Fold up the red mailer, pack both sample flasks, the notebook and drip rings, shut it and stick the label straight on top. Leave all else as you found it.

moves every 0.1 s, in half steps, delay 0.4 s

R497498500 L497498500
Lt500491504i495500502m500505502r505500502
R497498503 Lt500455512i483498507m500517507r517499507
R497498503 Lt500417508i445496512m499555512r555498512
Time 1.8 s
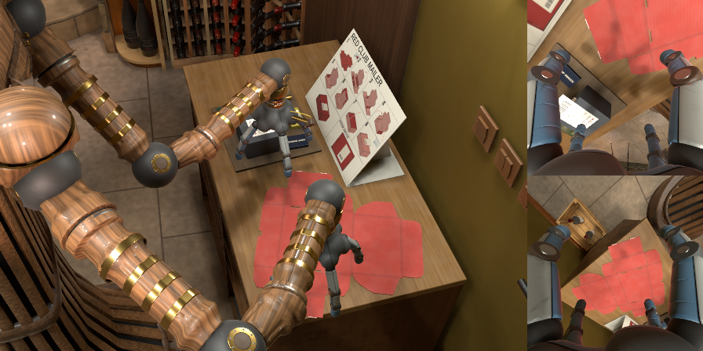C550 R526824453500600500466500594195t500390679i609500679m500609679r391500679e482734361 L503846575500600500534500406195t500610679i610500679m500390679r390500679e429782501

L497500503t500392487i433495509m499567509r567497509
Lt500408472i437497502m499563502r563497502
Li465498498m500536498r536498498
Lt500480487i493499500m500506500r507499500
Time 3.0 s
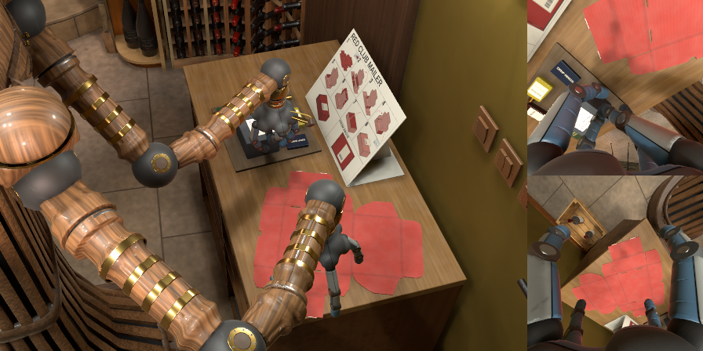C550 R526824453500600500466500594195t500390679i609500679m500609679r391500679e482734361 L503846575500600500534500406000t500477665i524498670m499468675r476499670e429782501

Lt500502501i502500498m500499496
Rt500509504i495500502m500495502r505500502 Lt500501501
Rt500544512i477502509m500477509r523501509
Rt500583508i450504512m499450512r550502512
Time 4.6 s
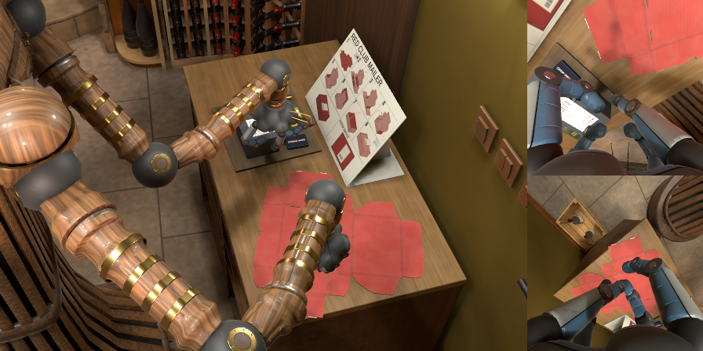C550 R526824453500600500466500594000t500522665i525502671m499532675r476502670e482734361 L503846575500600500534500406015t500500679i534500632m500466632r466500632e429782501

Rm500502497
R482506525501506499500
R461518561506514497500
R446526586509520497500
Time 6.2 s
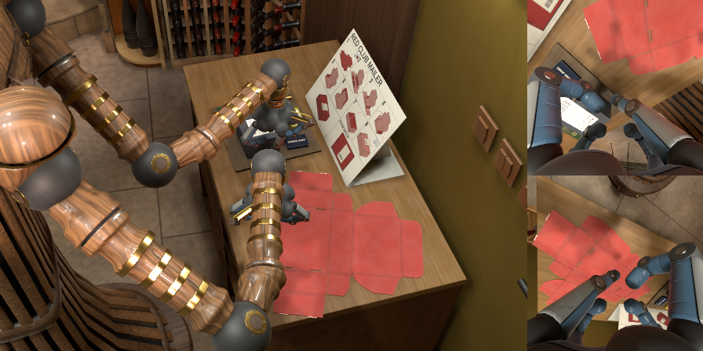C550 R498839501502599516513484598015t500500679i534500632m500535632r466500632e484764386 L503846575500600500534500406015t500500679i534500632m500466632r466500632e429782501

hold
R497498503 L497498503
R494498503 L496498504
R494498503
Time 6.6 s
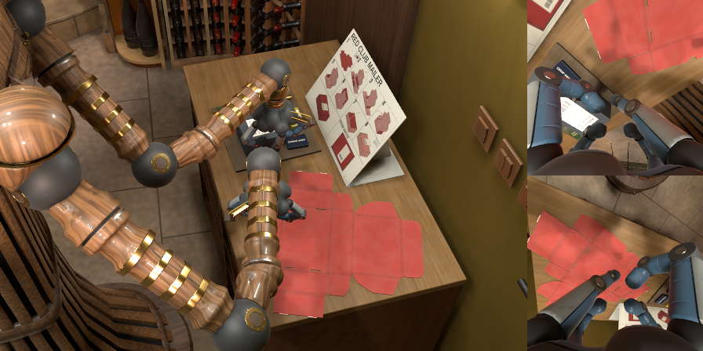C550 R497840503503599517515483597015t500500679i534500632m500535632r466500632e483766388 L503846575500600500534500406015t500500679i534500632m500466632r466500632e429782501

L496498501
hold
hold
B500499500
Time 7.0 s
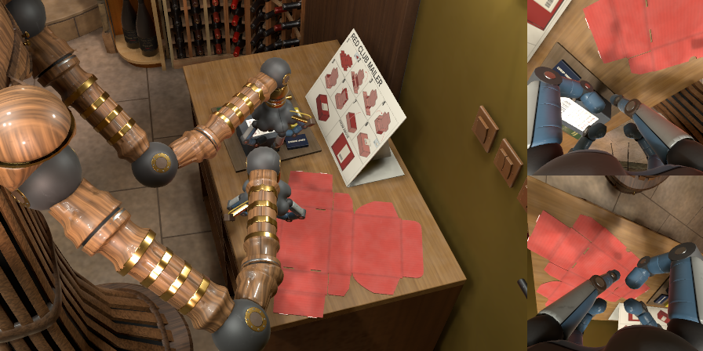C550 R497840503503599517515483597015t500500679i534500632m500535632r466500632e483766388 L503846576500600500534500406015t500500679i534500632m500466632r466500632e429782501

B497492501
B492480503
B488468506
B485459507
B482453507
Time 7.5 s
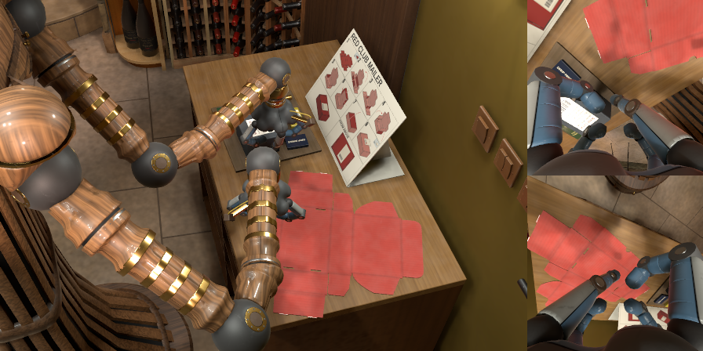C550 R497840503503599517515483597015t500500679i534500632m500535632r466500632e483766388 L502846575500600500534500406015t500500679i534500632m500466632r466500632e429782501

B481451508
R499498501 B483454508
B486462507
R497500508500500500500 B490472505
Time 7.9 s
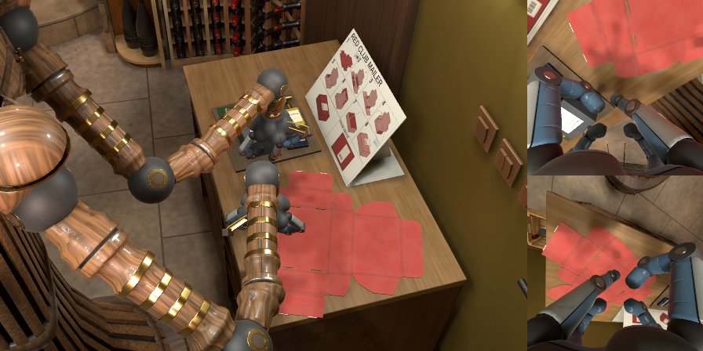C550 R496840489503599516513483598015t500500679i534500632m500535632r466500632e485766376 L500846562500600500536500407015t500500679i534500632m500466632r466500632e428782488

B494484503
hold
hold
R497498503
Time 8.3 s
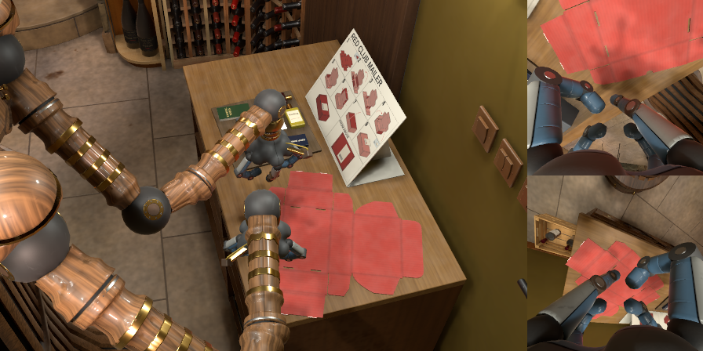C550 R496840471502598517511483598015t500500679i534500632m500535632r466500632e487766358 L499846544500600501538501407015t500500679i534500632m500466632r466500632e428782469

hold
hold
hold
hold
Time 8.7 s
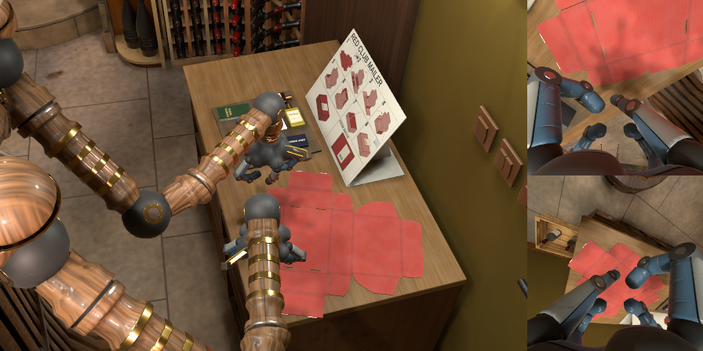C550 R496840470502599517511483598015t500500679i534500632m500535632r466500632e488767355 L498846543500600500538500408015t500500679i534500632m500466632r466500632e428782465

hold
hold
hold
L500496500
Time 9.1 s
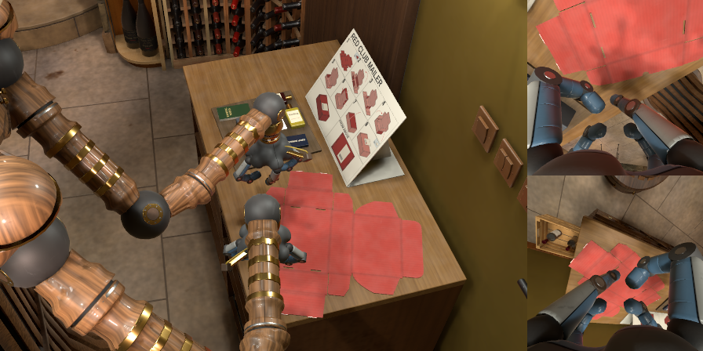C550 R496840469502598517511483598015t500500679i534500632m500535632r466500632e487767354 L498846542500600500538500407015t500500679i534500632m500466632r466500632e428782465

L503494500501502499500
L507490504500504497500
R497498500 L510488507500506497500
L515486510502506496500e508500517
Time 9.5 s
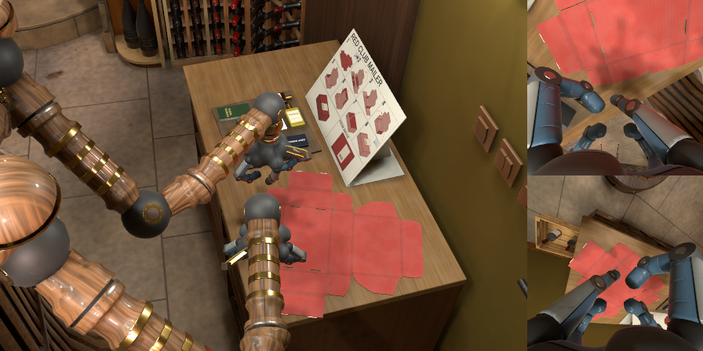C550 R496840470502599517511483598015t500500679i534500632m500535632r466500632e487767354 L498846542500600500538500408015t500500679i534500632m500466632r466500632e428782465

L518482511502508496500e506502519
L519478512500510494500e509500519
L524476514502510493500e512498519
L528474515503512492500e512498522
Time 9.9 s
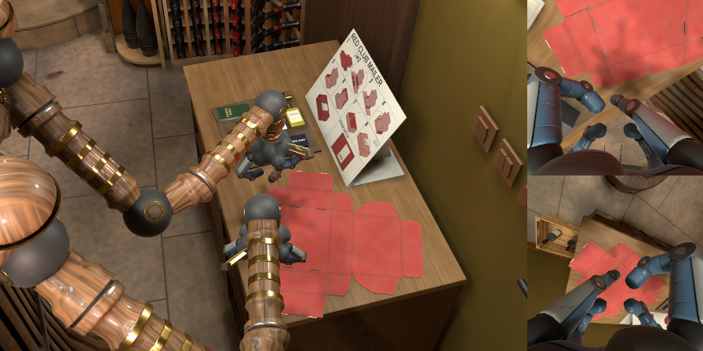C550 R496840469502598517511483598015t500500679i534500632m500535632r466500632e487767354 L501844543501600501535500406015t500500679i534500632m500466632r466500632e429782466

L531472515503514492500e513498526
L531468518503516492500e515498527
L533466518503518492500e515498530
L535464520506520492500e514500533
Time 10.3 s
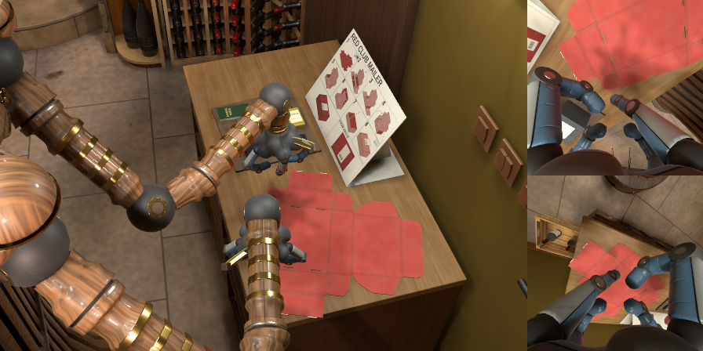C550 R496840469502598517511483598015t500500679i534500632m500535632r466500632e487767354 L507839546505600502528500404015t500500679i534500632m500466632r466500632e431782469

L535462520506520492500e514500533
L536460518506522492500e514498536
L535458520506524492500e513498537
L535460520506524492500e511498539
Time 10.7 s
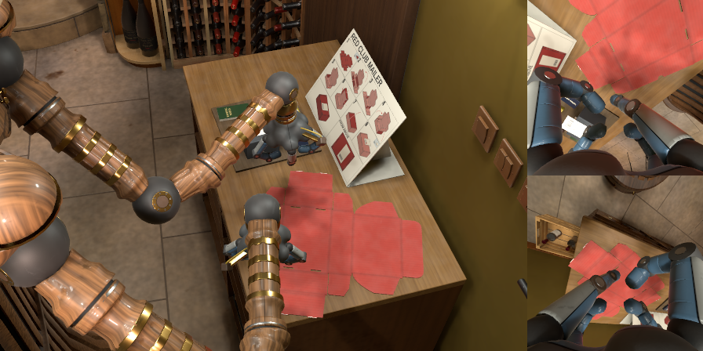C550 R496840469502598517511483598015t500500679i534500632m500535632r466500632e487766354 L515832550511599504515502401015t500500679i534500632m500466632r466500632e433782475

L535462520507526493500e511498541
L533460518510528493500e510500543
L529462517510528493500e507502543
L528466515509530495500e508500544
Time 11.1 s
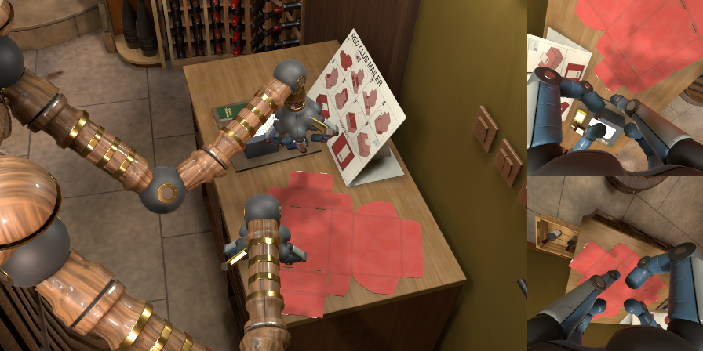C550 R496840469502598517511483598015t500500679i534500632m500535632r466500632e487767354 L524823554517598506497507400015t500500679i534500632m500466632r466500632e436782482

L525468515509532497500e508498547
L524470514510532499500e507498548
L521476513510532499500e504500548
L518480513511534500500e501502548
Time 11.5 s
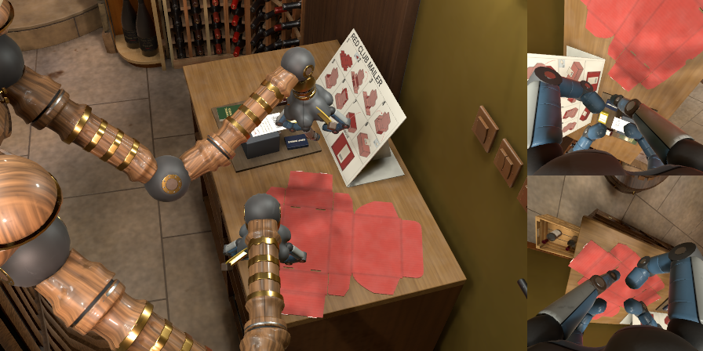C550 R496840469502598517511483598015t500500679i534500632m500535632r466500632e487767354 L532815558522597509476515404015t500500679i534500632m500466632r466500632e437782491

L514486512511534503500e500502550
L510492510510536505500e498500551
L505498509510536505500e495502551
L501504507510536507500e493502551
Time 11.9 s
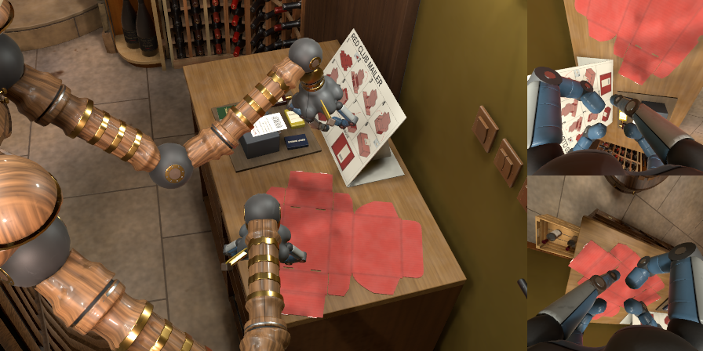C550 R496840469502598517511483598015t500500679i534500632m500535632r466500632e487767354 L538809561524596512453522415015t500500679i534500632m500466632r466500632e438782501

L497510508510536510500e493500551
L496514507510538510500e493500551
L496518504507538510500e491500549
L496516501505540509500e493498548
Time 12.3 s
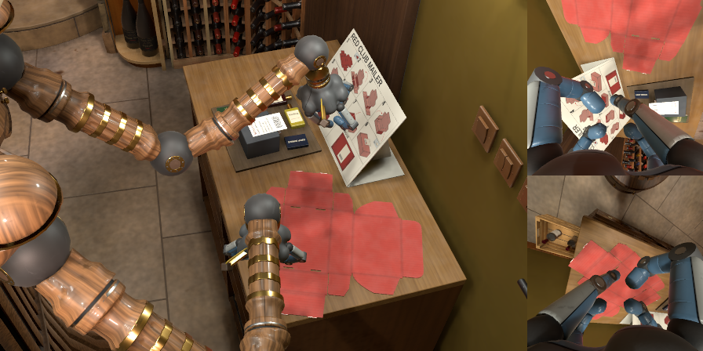C550 R496840469502598517511483598015t500500679i534500632m500535632r466500632e487767354 L540809562523596514430526433015t500500679i534500632m500466632r466500632e437783511

L500512497504542507500e494494546
L507506490501544504500e497488549
L512498483500548503500e500484550
L513494479499550501500e501482548
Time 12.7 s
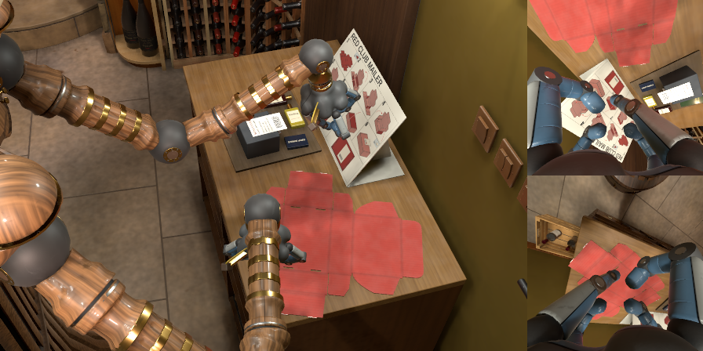C550 R496840469502598517511483598015t500500679i534500632m500535632r466500632e487767353 L540812563519597515412523458015t500500679i534500632m500466632r466500632e435784522

L516488477496550498500e503478550
L515486472494550497500e501476551
L509490472496552498500e501476551
L504494475494550500500e498474551
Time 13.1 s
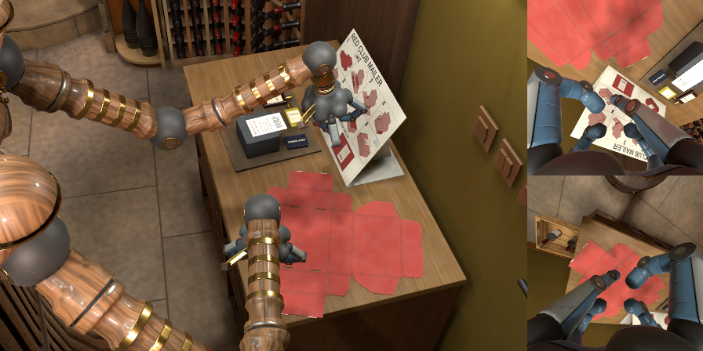C550 R496840469502598517511483598015t500500679i534500632m500535632r466500632e487766353 L542814560519598510402519493015t500500679i534500632m500466632r466500632e433783532

L497498476492548500500e497474549
L489504480492548500500e494476549
L482510484493546501500e491476549
L476514486491542503500e491476546
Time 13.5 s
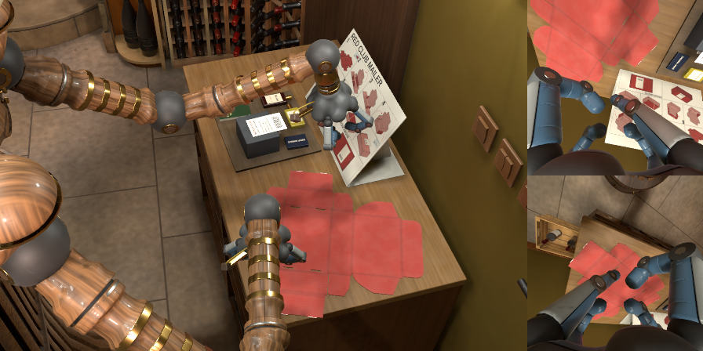C550 R496840469502598517511483598015t500500679i534500632m500535632r466500632e487767353 L545812553521598501407519531015t500500679i534500632m500466632r466500632e433779543

L472516491490540504500e491476546
L468520495490538504500e490476545
L466518502491536503500e489476543
L464518506494536503500e487476542
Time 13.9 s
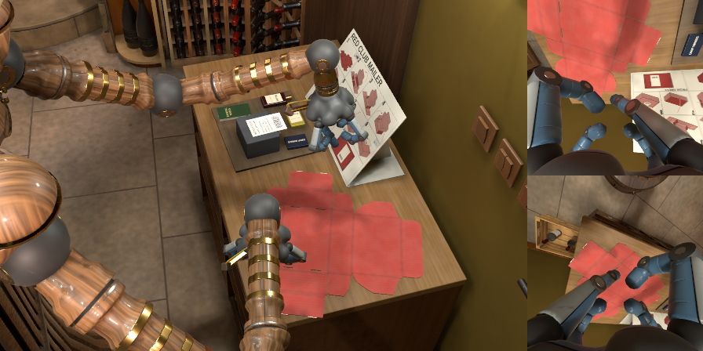C550 R496840469502598517511483598015t500500679i534500632m500535632r466500632e487766353 L543815549517598490423520561015t500500679i534500632m500466632r466500632e430775554

L466518510496534501500e487474539
L467518514496530501500e487474536
L470518517497528500500e487474536
L471518522499528499500e486476535
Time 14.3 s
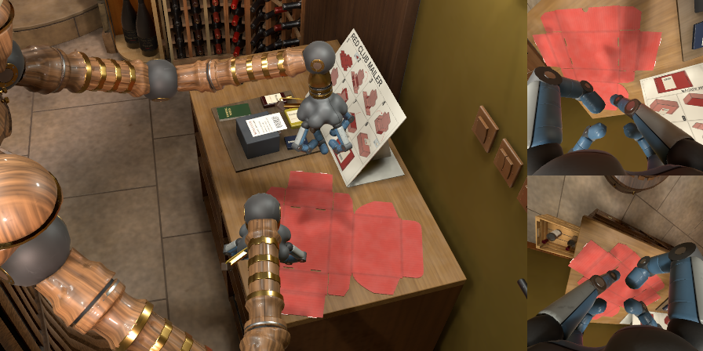C550 R496840469502598517511483598015t500500679i534500632m500535632r466500632e487766353 L535820548510598481443521579015t500500679i534500632m500466632r466500632e426772564

L471516524500528497500e486478532
L469518526503526497500e486478529
L472518526503524497500e488478528
L474518527503524497500e488480525
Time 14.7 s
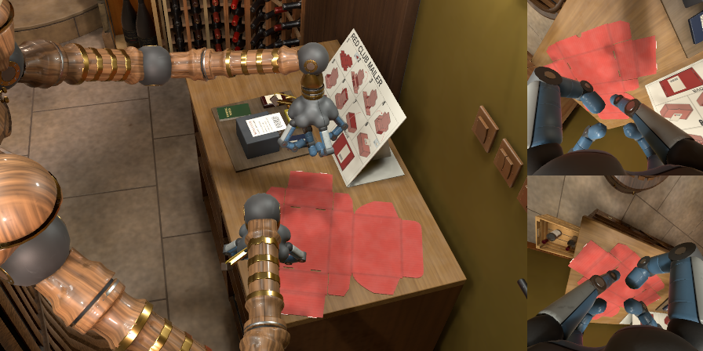C550 R496840470502599517511483598015t500500679i534500632m500535632r466500632e487767353 L528825551505597478463522590015t500500679i534500632m500466632r466500632e421767573

L471520527503522497500e488484522
L471518524501520499500e487482521
L472518523501518499500e491482519
L474516525503516500500e491484517
